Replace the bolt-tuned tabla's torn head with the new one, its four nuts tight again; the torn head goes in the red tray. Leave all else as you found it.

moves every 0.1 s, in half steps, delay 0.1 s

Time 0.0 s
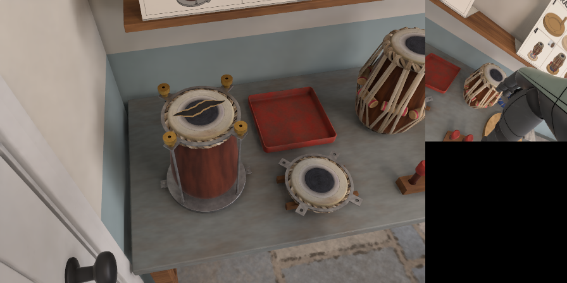C552 R625602360500600500503500600115t519487648i527625649m505626650r484626645e602598269

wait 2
Ri501500500m501500500r500488501
Ri502500500m502500500r500451492
Ri503500500m502500500r502430465
Rm502500500r503441438
Rr504473445
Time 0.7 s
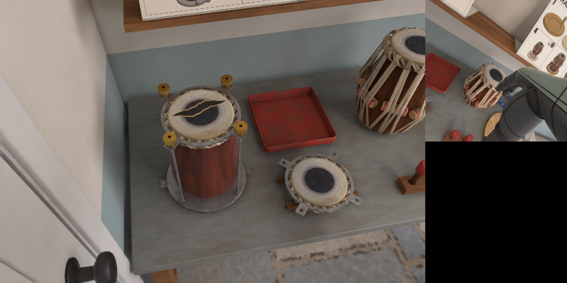C552 R625602360500600500503500600115t519487648i529625649m507626650r483591643e602598269

hold
Rr500500491
Ri500499500
R489500497t500504501i500494501m500496500
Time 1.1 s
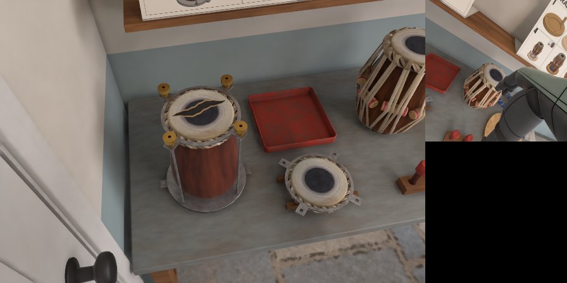C552 R625601360500600500503500600115t519487647i530625649m508626650r487548580e602598269

R472500490501502502500t500507501i500491501m500493500
R450502481503502501500t500510501i500489500m500490500
R432504473503502501500t500510500i500490500m500489500
R413502467504504503500t500510500i500490500m500489500
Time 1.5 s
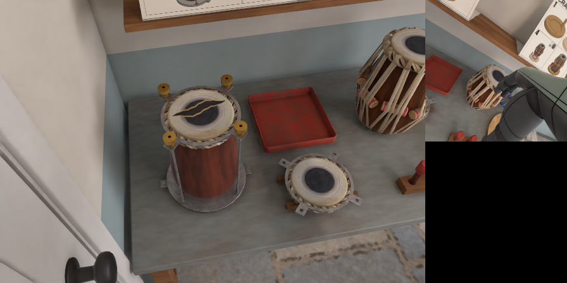C552 R619602358499600501504499600104t520494649i530615650m508619650r487548580e598600266

R398502461505504504500t500510500i500490500m500489500
R392504457505504504500t500511500i500489500m500490500
R390504458505504504500t500511500i501489500m500489500
R388504459503502505500t500511500i501489500m500489500
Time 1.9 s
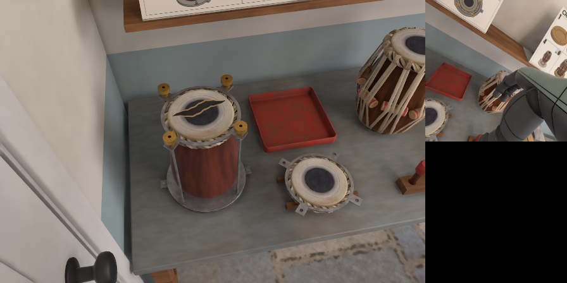C552 R597602349498600505507495600077t520507649i530602650m508605650r487548580e588606256

R390506458503502505500t500510500i500489500m500489500
R393506459505504504500t500510500i500489500m500489500
R393504459505504504500t500509500i500494500m500489500
R396504460503504505500t500509500i500495500m500495500
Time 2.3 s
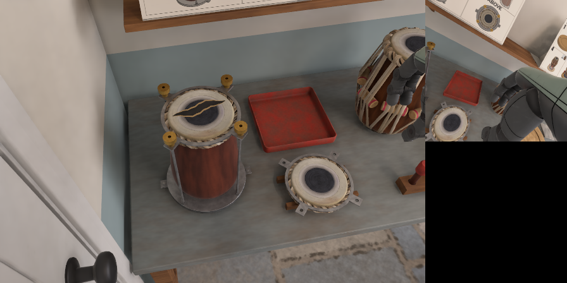C552 R572603340495599509511492599050t520520649i531587650m508591650r487548580e580610244

R398504461503502505500t500508500i500496500m500495500
R402504463505502504500t500503500m500496500
R405504464503504505500m500499500
R410504466503502505500t501513497i499493498m500493498r500500498
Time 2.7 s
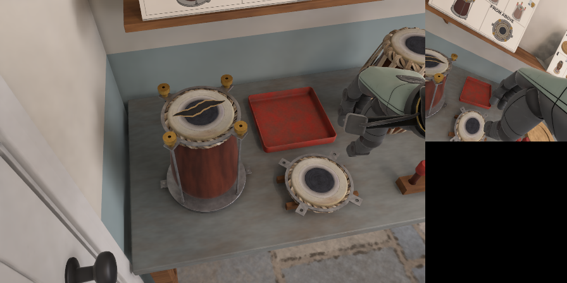C552 R549604331493599513514488598034t520529649i531582650m508583650r487548580e576611236

R430504473502500504500t500502500i499500500m500499500r499500500
R455502483501500502500i500502500r500500501
R480500492i501503501r500500501
R495500498499500503500
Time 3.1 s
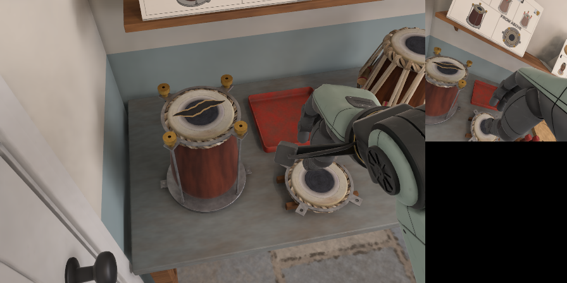C552 R534604326491599515516487598025t520535648i530579649m508579649r486548579e573611234

hold
hold
B502500500
B511500500
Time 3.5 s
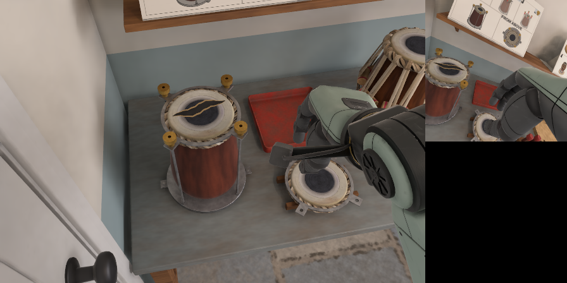C552 R533605325490598515516487598030t520531649i531581650m508581650r487548580e573611234

B524500500
B536500500
B544500500
B549500500
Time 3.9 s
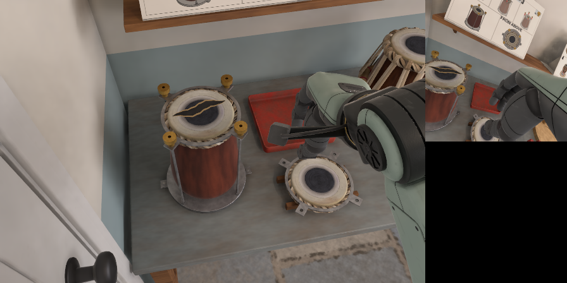C552 R533604334490598515516486598030t519531649i531581650m508581650r487548580e574611244

B549500500
B543500500
B533500500
B522500500
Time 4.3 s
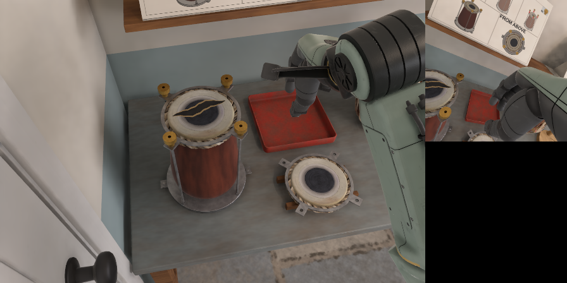C552 R534605356490598514516487598030t519531649i531581650m508581650r487548580e574611264

hold
hold
hold
hold
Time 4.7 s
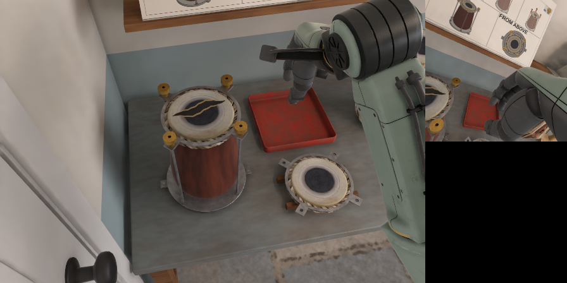C552 R534605362490599514516488598030t519531649i531581650m508581650r487548580e574611270

hold
hold
hold
hold
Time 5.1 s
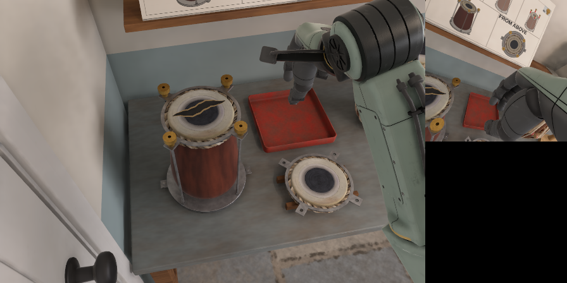C552 R534605361490598514516487598030t519531649i531581650m508581650r487548580e575611270

R486508494499494498500
R469518493495486496500
R452528491492480493500
R439534487491474491500
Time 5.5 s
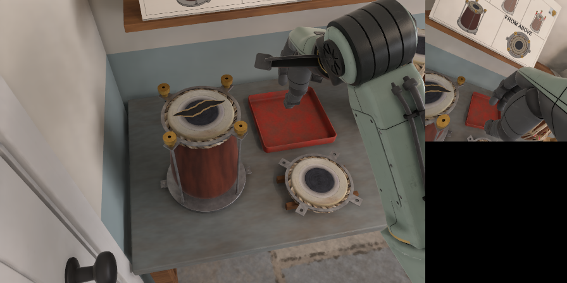C552 R531606360491599513511488599030t519531649i531581650m508581650r487548580e574611270

R430538482488470490500
R430538482488470490500
R441534486492476493500
R457524491493482495500
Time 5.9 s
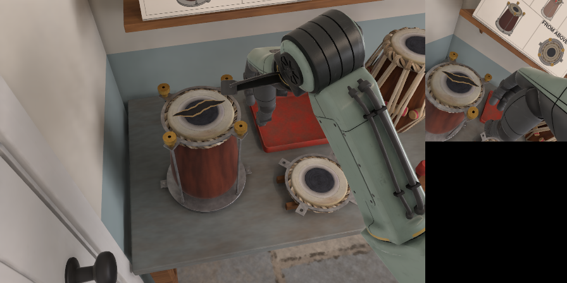C552 R516615356498600503489497599030t520531649i531581650m508581650r487548580e570610272

R478512493496490497500
hold
hold
hold
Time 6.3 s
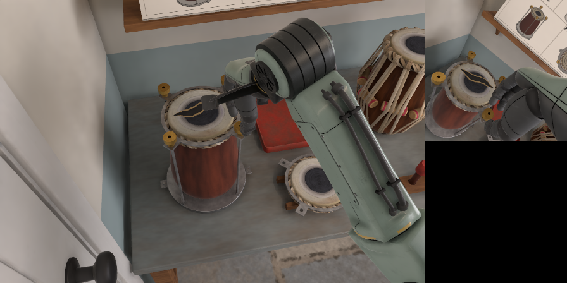C552 R511618354501600500481500598030t520531649i531581650m508581650r487548580e569610273

R498510510498500501500
R497522520
R497526515
R500526504
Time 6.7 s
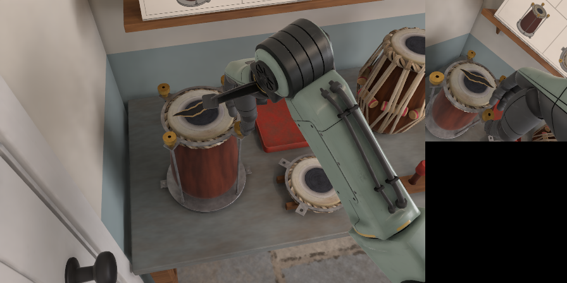C552 R510620356500600500481500598030t520531649i531581650m508581650r487548580e569610274

R502522499
R501518497
R499512498
R500506500
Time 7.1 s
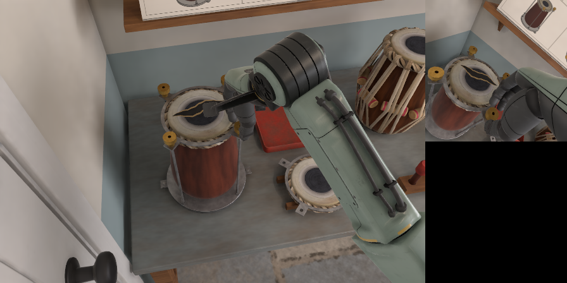C552 R510625357500600500481500598030t520531649i531581650m508581650r487548580e570610272

hold
hold
hold
R475502508
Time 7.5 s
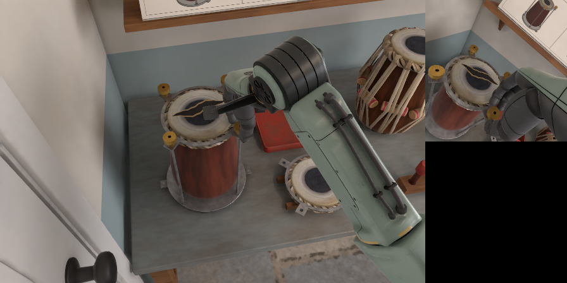C552 R510626357500600500481500598030t520531649i531581650m508581650r487548580e571610272

R454504520
R464502539
R487500545
R507498514
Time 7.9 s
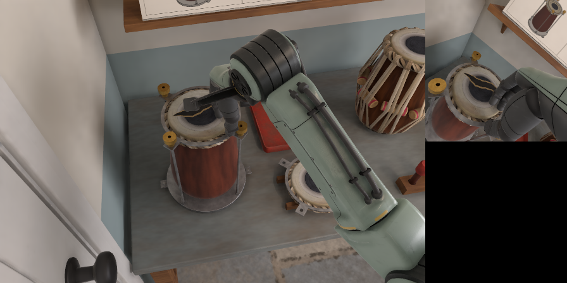C552 R503627363500600500481501598031t520531649i531581650m508581650r487548580e566609277

R519498476
R531500468
R541500479t495496500
R543502500t491495500
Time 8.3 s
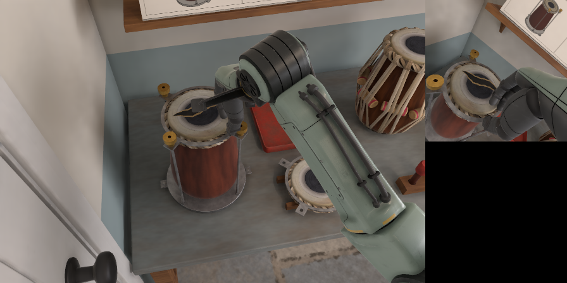C552 R506626361500600500481500598026t526535648i531581650m508581650r487548580e567609275

R539502523t488498500
R524500537t490505499
R501500540t495509499
R477500530t499507499
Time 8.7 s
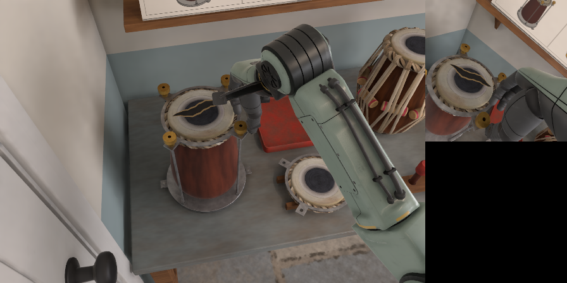C552 R513627365500600500481500598034t515528649i531581650m508581650r487548580e570610275

R464500514t501505499
R465498493t504502500
R469500475t507500501
R483502464t508495502
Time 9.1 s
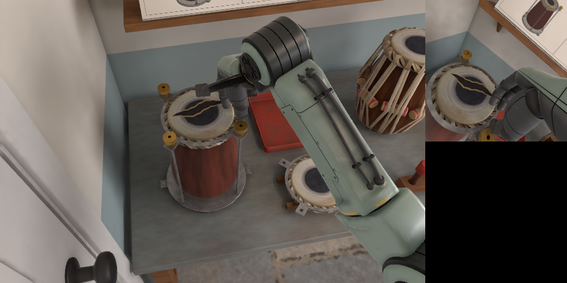C552 R507626367500600500481500598022t512539646i531581650m508581650r487548580e566608279

R500502457t508490502
R522504464500500500500t505486503
R537504476t500483503
R544504497t494484503
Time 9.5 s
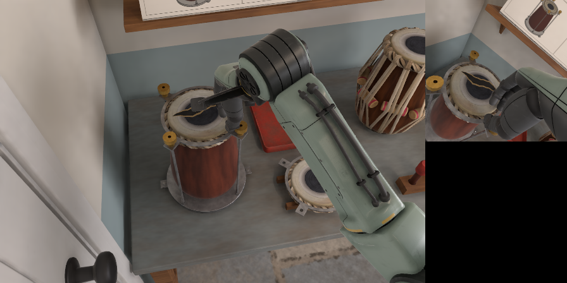C552 R507626360500600500480500598025t528537648i531581650m508581650r487548580e567609275

R540504520t490491501
R523502535t490499500
R500500538t492506499
R479500529t497508499
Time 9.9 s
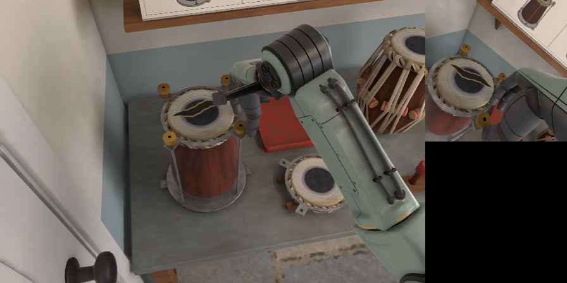C552 R513626365500600500480500598042t517520650i531581650m508581650r487548580e570610275

R465500516t501510499
R461498495t506510499
R464498478t511507500
R479502464t512500501
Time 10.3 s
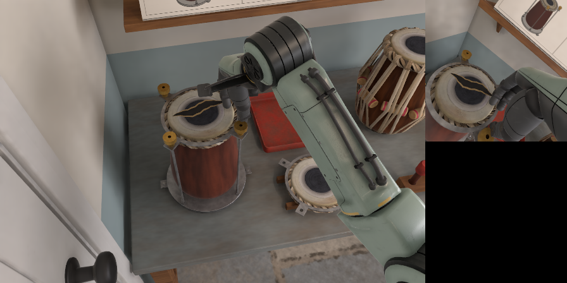C552 R507626367500600500480500598025t511536647i531581650m508581650r487548580e566608279

R497504456t510494502
R522504464t506490503
R538504478t500488503
R543504500t496489502
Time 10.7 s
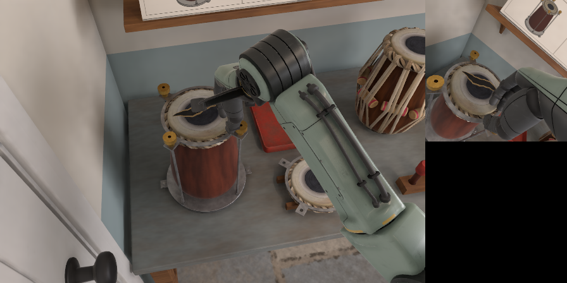C552 R506626361500600500480500598023t527538647i531581650m508581650r487548580e567609275

R540502520t491493501
R525500534t490500500
R503500541t490508499
R479500533t495512498
